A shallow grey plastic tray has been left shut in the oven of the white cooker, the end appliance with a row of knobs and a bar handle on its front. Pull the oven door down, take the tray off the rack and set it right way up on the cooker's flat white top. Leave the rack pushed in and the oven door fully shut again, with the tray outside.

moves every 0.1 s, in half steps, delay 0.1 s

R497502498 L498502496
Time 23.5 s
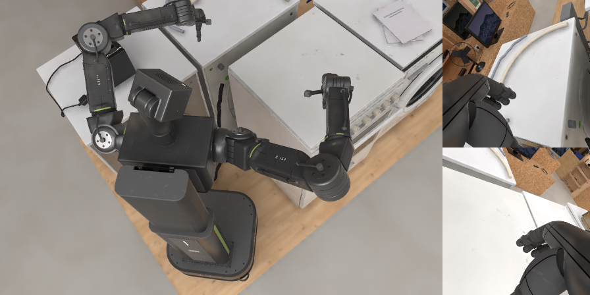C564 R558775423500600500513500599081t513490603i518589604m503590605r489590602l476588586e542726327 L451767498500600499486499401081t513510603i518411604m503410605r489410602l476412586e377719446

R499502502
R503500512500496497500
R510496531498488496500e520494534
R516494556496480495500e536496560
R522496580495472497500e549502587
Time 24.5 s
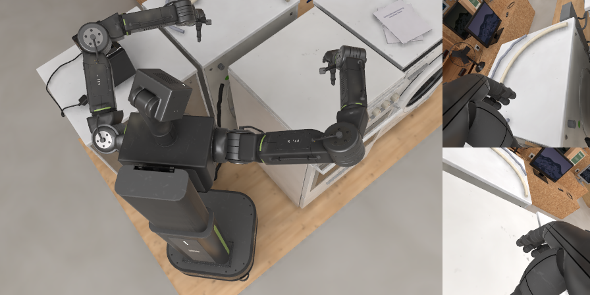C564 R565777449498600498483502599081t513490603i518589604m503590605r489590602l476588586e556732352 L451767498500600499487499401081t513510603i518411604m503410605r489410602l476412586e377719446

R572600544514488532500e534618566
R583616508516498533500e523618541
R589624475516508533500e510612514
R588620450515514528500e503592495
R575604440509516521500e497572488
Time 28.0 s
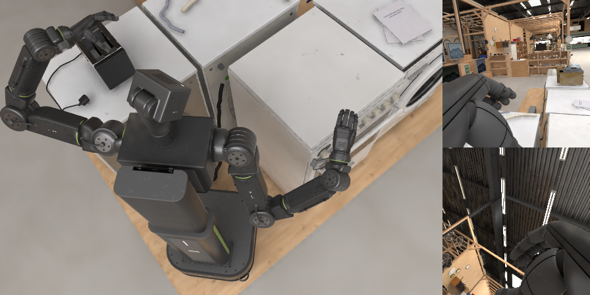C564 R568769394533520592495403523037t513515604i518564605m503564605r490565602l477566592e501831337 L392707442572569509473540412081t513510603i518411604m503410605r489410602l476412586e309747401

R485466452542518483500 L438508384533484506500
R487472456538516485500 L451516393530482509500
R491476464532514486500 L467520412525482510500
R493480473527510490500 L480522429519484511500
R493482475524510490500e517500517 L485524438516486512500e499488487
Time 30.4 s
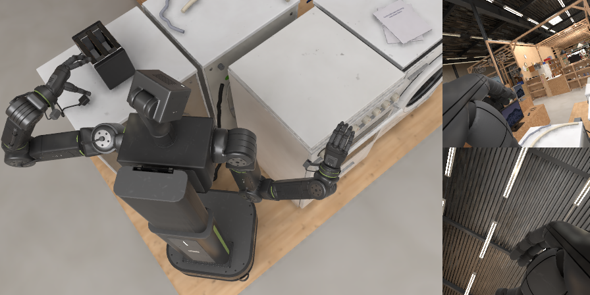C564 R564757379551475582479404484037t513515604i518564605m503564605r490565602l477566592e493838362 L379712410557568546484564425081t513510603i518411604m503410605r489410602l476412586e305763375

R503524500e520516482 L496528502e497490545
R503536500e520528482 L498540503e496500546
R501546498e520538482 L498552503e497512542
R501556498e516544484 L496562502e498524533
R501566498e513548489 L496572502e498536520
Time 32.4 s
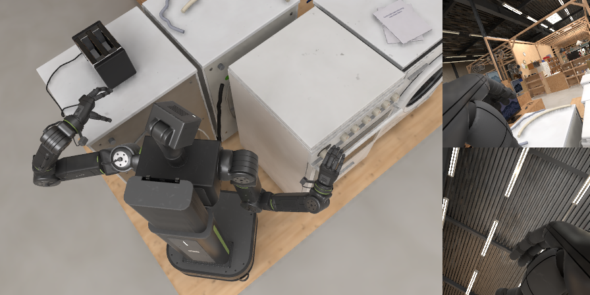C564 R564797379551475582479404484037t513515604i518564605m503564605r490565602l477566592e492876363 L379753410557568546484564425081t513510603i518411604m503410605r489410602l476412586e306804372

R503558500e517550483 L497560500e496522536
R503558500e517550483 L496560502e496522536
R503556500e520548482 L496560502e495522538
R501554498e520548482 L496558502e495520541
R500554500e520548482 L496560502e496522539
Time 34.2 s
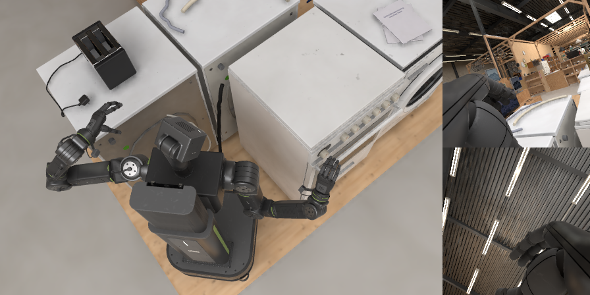C564 R564818379551475582479404484037t513515604i518564605m503564605r490565602l477566592e493900362 L379774410557568546484564425081t513510603i518411604m503410605r489410602l476412586e305825375

R503534500e518528481 L496540502e497502545
R503544500e520538482 L496552502e499512543
R501554498e518546486 L496562502e497524535
R501564498e514550488 L496570502e498534523
R503568500e513550489 L496572502e498538520
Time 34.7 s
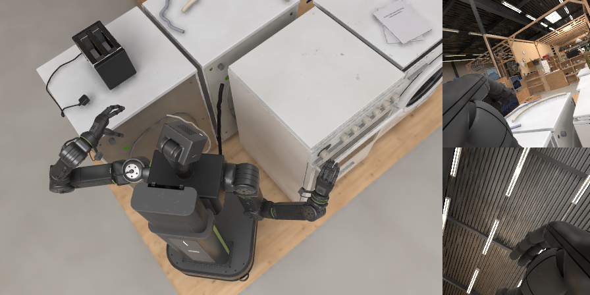C564 R564825379551475582479404484037t513515604i518564605m503564605r490565602l477566592e493907363 L379781410557568546484564425081t513510603i518411604m503410605r489410602l476412586e306832374

R503564500e515548486 L496568502e497532528
R503558500e516548484 L496562502e496526534
R500556500e517548483 L496560502e496522534
R500556500e517550483 L496562502e494522535
R501554498e520550482 L496560502e495520541
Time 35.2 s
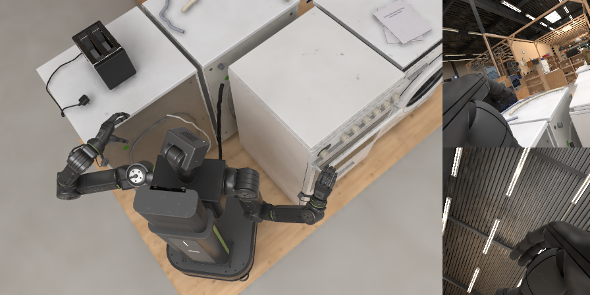C564 R564838379551475582479404484037t513515604i518564605m503564605r490565602l477566592e492918363 L379794410557568546484564425081t513510603i518411604m503410605r489410602l476412586e306845372

R503556500e520550482 L496560502e495522541
R503558500e519550484 L497562500e496522536
R503556500e520550482 L497560500e496522539
R501556498e520550482 L496562502e495522538
R501558498e518550481 L496562502e495524538
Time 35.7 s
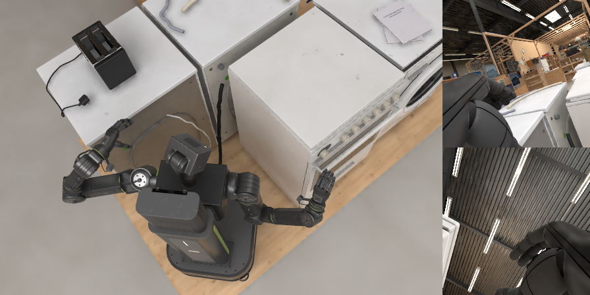C564 R564850379551475582479404484037t513515604i518564605m503564605r490565602l477566592e492929363 L379805409557568546484564425081t513510603i518411604m503410605r489410602l476412586e306857372

R503560500e517550483 L496564502e496526536
R503558500e517550483 L496562502e496524534
R503556500e519548484 L498562503e496522536
R501554498e519548484 L497560500e496520536
R501554498e519548484 L497558500e495518541
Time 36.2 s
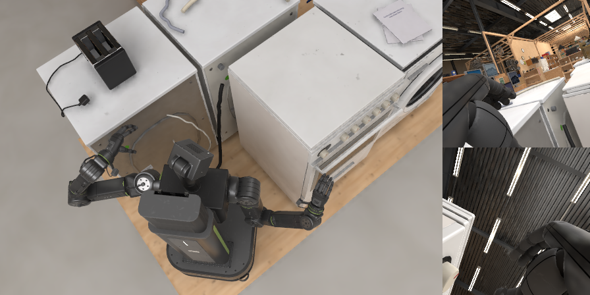C564 R564861379551475582479404484037t513515604i518564605m503564605r490565602l477566592e492941363 L379817410557568546484564425081t513510603i518411604m503410605r489410602l476412586e306869372

R500554500e519548484 L497558500e495518538
R502554501e520548482 L496558502e495518541
R503556500e518548481 L496560502e495522538
R503554500e520548482 L496558502e495520541
R501552498e521548481 L496556502e495516545
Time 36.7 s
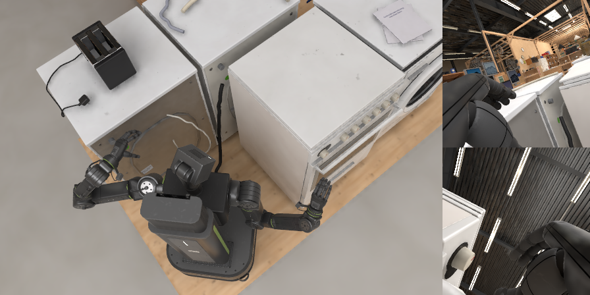C564 R564872379551475582479404484037t513515604i518564605m503564605r490565602l477566592e492952363 L379828410557568546484564425081t513510603i518411604m503410605r489410602l476412586e306879372

R501544498e525548476 L496548502e496506561
R501534498e525536476 L496538502e494498560
R503522500e522520479 L496526502e496486554
Re520506482
hold
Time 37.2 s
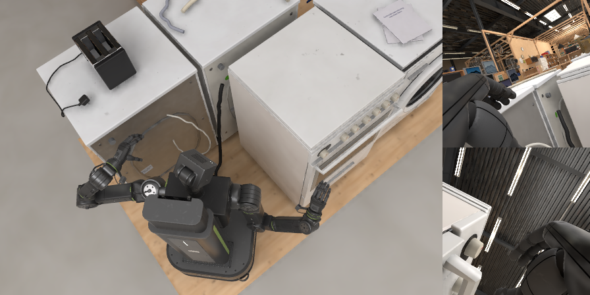C564 R564880379551475582479404484037t513515604i518564605m503564605r490565602l477566592e493962362 L379836410557568546484564425081t513510603i518411604m503410605r489410602l476412586e305887375

hold
hold
R491506526
R484506553
R485506573499500502500
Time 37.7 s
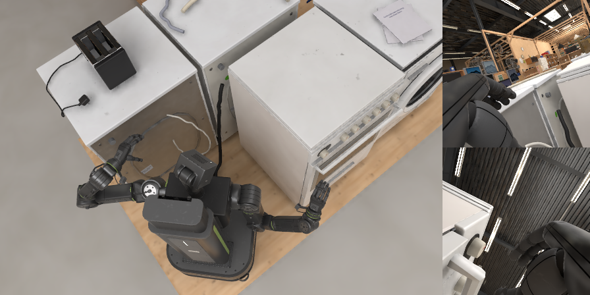C564 R563880382551475582479404484037t513515604i518564605m503564605r490565602l477566592e493962363 L379836409557568546484564425081t513510603i518411604m503410605r489410602l476412586e305887375

R494504577497500505500
R510502569494502508500e519498487
R523500558493504510500t500503500i500497500m500498500r500497500l500498500e535496471
R529500543493504510500t500505500i500495500m500496500r500495500l500496500
R528500533494504508500i500495500m500496500r500495500l500496500
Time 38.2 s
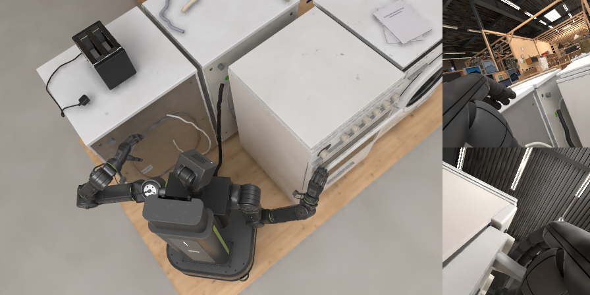C564 R564880397553480582483402487034t513516604i518562605m503563605r490563602l477565592e490962367 L379836410557568546484564425081t513510603i518411604m503410605r489410602l476412586e305887375

R519502518495504507500t500504500i500495500m500496500r500495500l500496500
Rt500504500i500495500m500496500r500495500l500496500
Rt500504500i500495500m500496500r500495500l500496500
R503508500t499504500i500495500m500496500r500495500l500495500
Rt499504500i500495500m500496500r500495500l500495500
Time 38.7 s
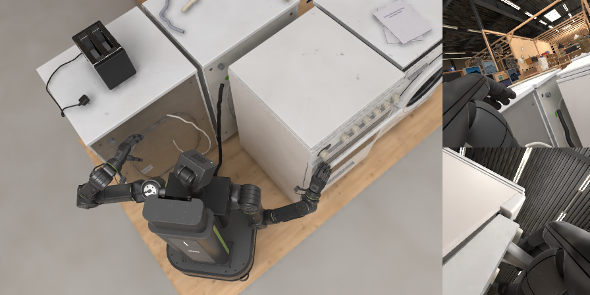C564 R567879400556483581486402489019t513523604i518554605m503556605r490554602l477557592e493962365 L379836410557568546484564425081t513510603i518411604m503410605r489410602l476412586e305887375

Rt500504500i500495500m500496500r500494500l500495500
Rt500504500i500495500m500496500r500494500l500495500
Rt500505500i500495500m500496500r500499500l500495500
R503510500t500505500i500495500m500496500r500500499l500494500
Rt500505500i500494500m500496500l500494500
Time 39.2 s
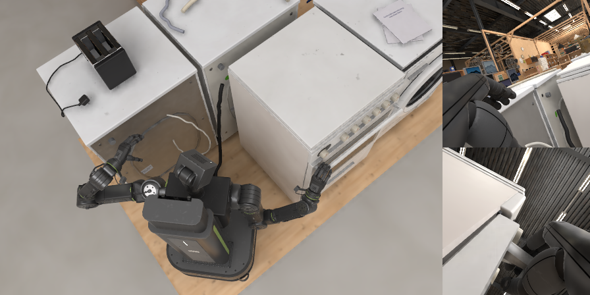C564 R567879400556483581486402489007t513529605i518547606m503550605r489550603l477550592e493962365 L379836410557568546484564425081t513510603i518411604m503410605r489410602l476412586e305887375

Rt500505500i500497500m500496500l500495500
Rt500505500i500498499m500495500
Rt500505500m500495500
Rt500505498i499492498m500499499l500496500
R507510493502500501500t503523488i498483494m500494496r501496499
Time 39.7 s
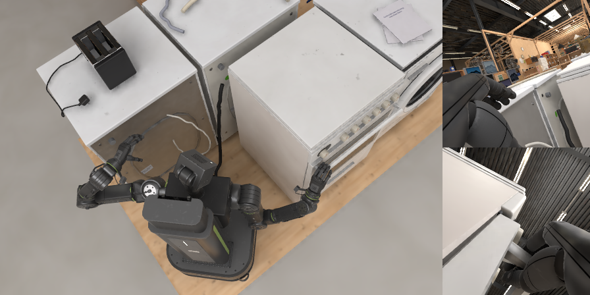C564 R567879400556483582486402489000t513535605i518546606m503546606r489551602l476544592e493962365 L379836410557568546484564425081t513510603i518411604m503410605r489410602l476412586e305887375

R512510487503500502500t506537473i497472485m501488492r501494498
R523516472508500506500t507539468i495466479m501487492r501493497 L499510502
R534520456513502509500t506535471m500487492r500493497
R547524438517502514500t506533473i495470481r501492497
R561530418520504517500i496471482
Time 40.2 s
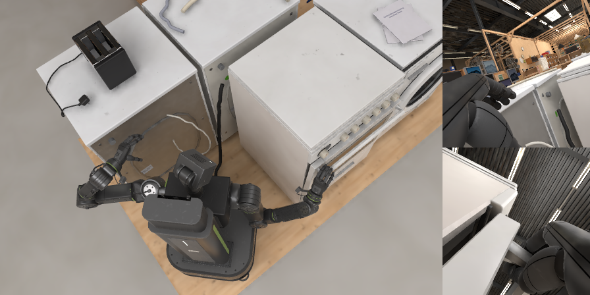C564 R570879397556481581489402484000t513543601i518543605m504544604r489549602l476541592e494962366 L378836410557568546484564425081t513510603i518411604m503410605r489410602l476412586e305887375

R570538405524504522500
R576546397527504524500
R578554398529504525500
R575562399530504527500t508532474r500491496e530494479
R574570400530504527500e526494477
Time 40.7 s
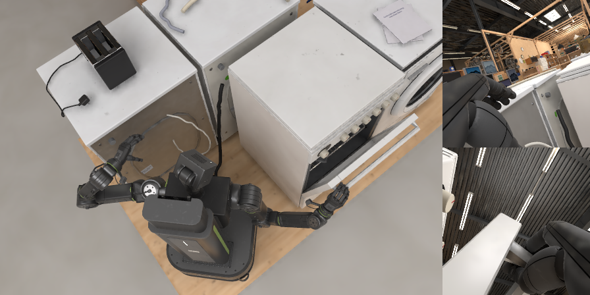C564 R585886377560475576504406466000t512543601i518543605m504544604r490549602l476540592e499961367 L379836410557568546484564425081t513510603i518411604m503410605r489410602l476412586e306887375

R573578402530504527500e526494477
R570584405529506528500
R567590410529506528500
R563596415529506528500t508532476r502491496
R559602417529504528500
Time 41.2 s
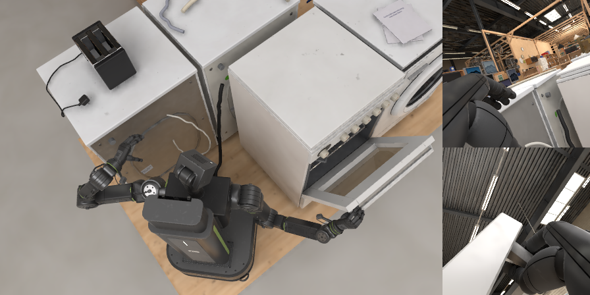C564 R601901357567470568519418446000t512543601i518543605m504544604r489549602l476540592e504960366 L379836409557568546484564425081t513510603i518411604m503410605r489410602l476412586e305887375

R556608422529504528500
R552612427528504530500
R548616433528504530500e512496479
R544620438528504530500e511496478
R540624445528504530500e511496481
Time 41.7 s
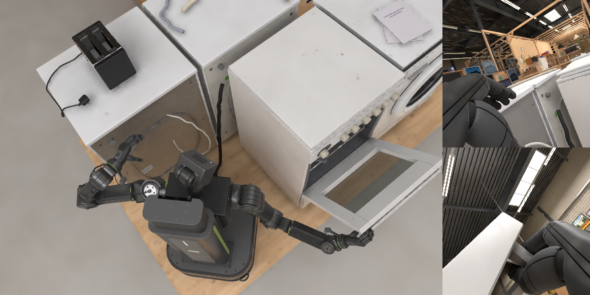C564 R613922341573469561533438429000t512543601i518543605m504544604r490549602l476540592e509959365 L379836409557568546484564425081t513510603i518411604m503410605r489410602l476412586e305887375

R536628450528504530500e512494484
R531632456528504530500
R528634461528502530500t508531477
R522638466527502531500
R518640471527502531500
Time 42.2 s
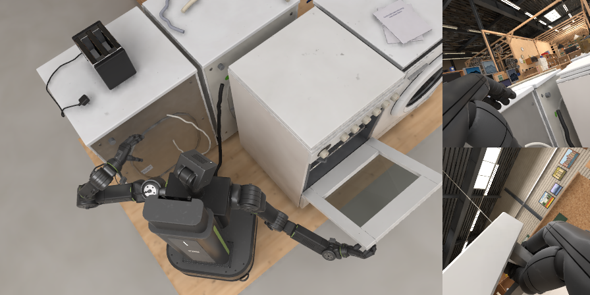C564 R621948331579471553541462417000t512542601i518543605m504544604r490549602l476540592e515956362 L379836409557568546484564425081t513510603i518411604m503410605r489410602l476412586e305887375

R514636478525502530500
R509626484525502527500
R504608491520500524500
R502590494515500520500t509530478i496471481r501490495
R501566496508500516500t505517491i498484493m500493497r500495498
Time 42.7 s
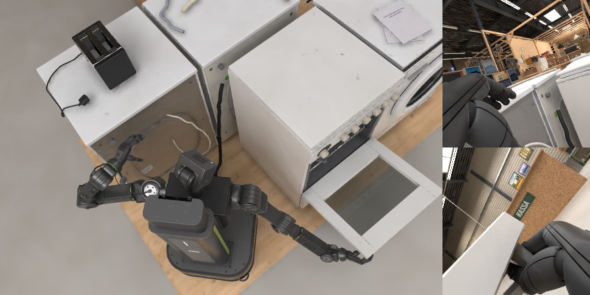C564 R624972327584475548545486412000t512543601i518543605m504544604r490549602l476540592e523952357 L379836409557568546484564425081t513510603i518411604m503410605r489410602l476412586e305887375

Rt500499500i500500501m500499500r500499500
R498528496i500501500m500501500r500501500l500501500
Rt500499500m500501499r501501500l500502500
Rt500499500i500498498m500501499r500501499l500503500
Rt500497500i500499499m500501499r500501499l500504500
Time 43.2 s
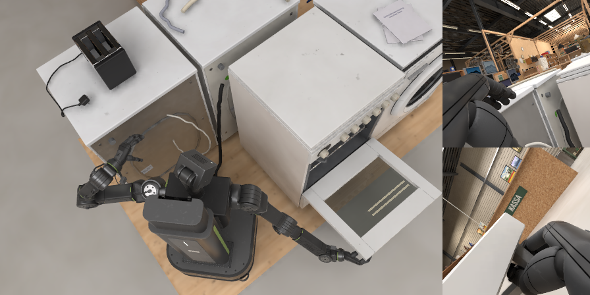C564 R623978327585478547546491412000t512541601i518548606m504548605r490553603l476542592e525951355 L379836409557568546484564425081t513510603i518411604m503410605r489410602l476412586e305887375

R505514496t500487502i500508499m500508499r500506499l500510500
Rt500480503i499516498m500515499r500514499l500518500
Rt500479503i499519499m499518500r500514500l500517500
Ri499511500m499509500r500509500l500511500
Rt501492501i500503501m499502501r500501500l501508500
